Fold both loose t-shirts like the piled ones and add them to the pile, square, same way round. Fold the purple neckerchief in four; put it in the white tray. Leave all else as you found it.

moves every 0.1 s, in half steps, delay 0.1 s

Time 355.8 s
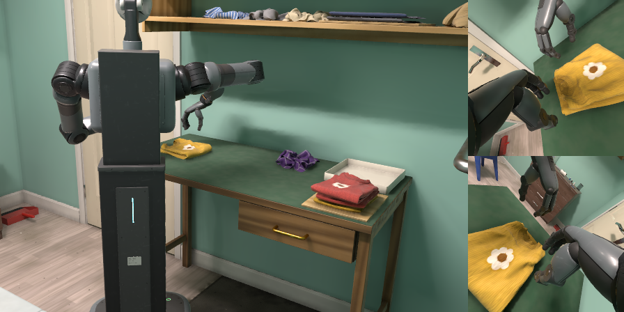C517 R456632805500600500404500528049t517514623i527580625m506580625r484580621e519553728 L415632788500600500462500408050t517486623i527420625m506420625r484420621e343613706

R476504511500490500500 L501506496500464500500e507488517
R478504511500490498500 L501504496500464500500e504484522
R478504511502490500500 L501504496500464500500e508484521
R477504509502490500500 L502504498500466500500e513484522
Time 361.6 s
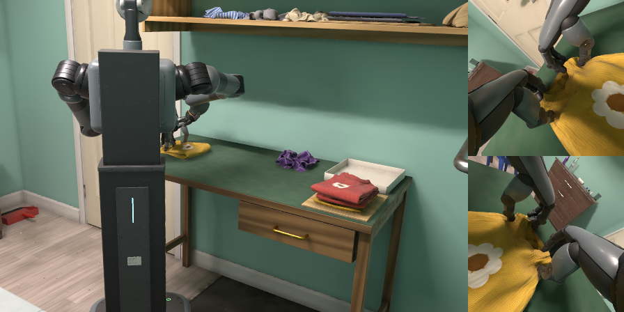C517 R439653810500600501400500509029t517526622i526570624m506573624r485572621e501569741 L423653788501600499548499412032t516476622i526430624m506426624r485428621e359608714

Rt500500501i500501501r500499500 Lt501498500r500503500
Rt500495501i500503501m500500501r500503500 Lt501497500
Rt500501501i500500501r500498500 Lt501492499i500503500m500502500
Rt501507499i500496499m500498500r500496500 Lt502487498i500506499m500504500r500501500
Rt501515497i499491498m500496499 Lt503478494i499511498m500507499
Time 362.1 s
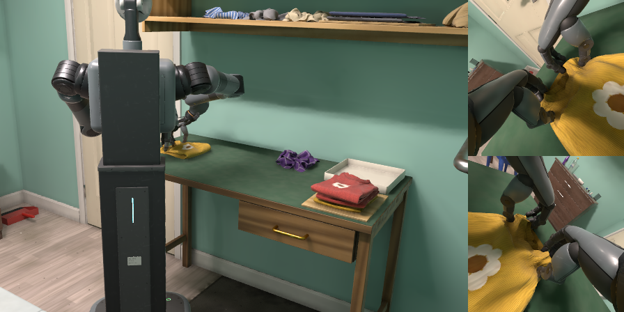C517 R438653810500600501400500509032t517523623i526571625m506572624r485570621e500569741 L423653788501600499548499412031t516476623i526431624m506428624r486432621e359608714

Rt502522494i499488497m500493498r500497500 Lt503475492i499512497m500508498r500502500
Rt502524492i499488497m500493498 Lt503479493i499510497m500507498r500504500
Rt502516495r500497500 Lt501491498i500505499m500505500r500505500
Rt501504499i500496499m500497500r500497500 Lt500498501i500503500m500502501
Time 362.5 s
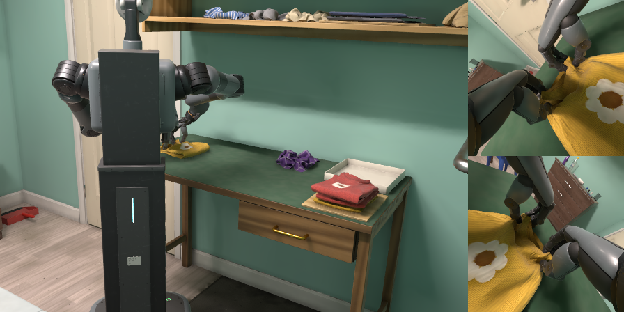C517 R438654811500600500400500509005t518541619i525560622m506566623r486565621e500569741 L423653788500600499548499412005t518459619i525440622m506436622r486434621e359608714

Rt501500501i500497500r500496500 Lt500501501i500502500r500504500
Rt500499501i500498500m500499501 Lt500502501i500502500r500504500
Rt500501501i500497500m500498501r500497500 Lt500503501
R500506498i500496499m500498500 Lm500501500
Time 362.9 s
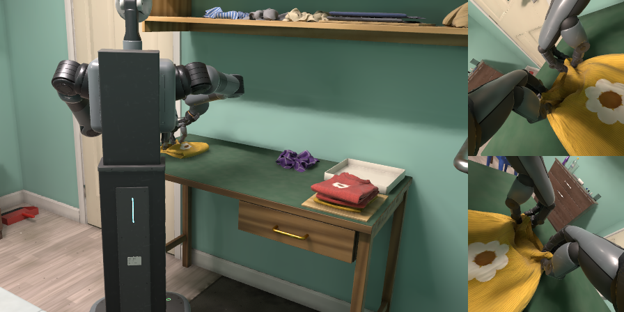C517 R438654810500600501400500509004t518541620i525560623m506564623r486561621e500569741 L423653788500600500548500413005t518460620i525439623m506437624r486439621e359608714

Rt501505499i500494499m500497499r500498500 L498508498t500500501i500503500m500502500
Rt501509497i499492498m500495499r500498500 Lt501492498i499507498m500504499
R500506500t502512496i499490497m500494499r500498500 Lt502483493i499512496m500507498r500501500
Rt503517493i499487495m500493498r500498500 L498508500500500500500t502481492i499514495m500508498r500502500
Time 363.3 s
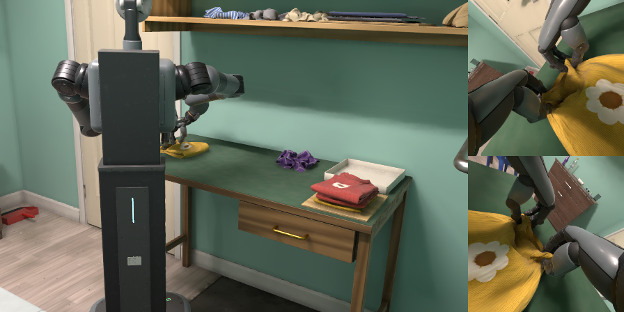C517 R438654810500600501400500509002t517542620i525559624m506562623r486559621e501569741 L423653788500600500549500413004t518460620i525440624m506438624r486441621e359608714

Rt503518492i499486495m500493497r500498500 Lt502481491m500507497
Rt503519491i499485494m500492497r500498500 L496508501t502480491i499515494m500508497r500502500
Rt503520491r500498500 Lr500502500
Ri499484494m500491497 Lt502480491r500502500
Rr500499500 Lt502479491i499516494m500508497r500502500
Rt503520490r500499500
Rt503521490i499483493m500490496r500498500 Lm500509497r500502500
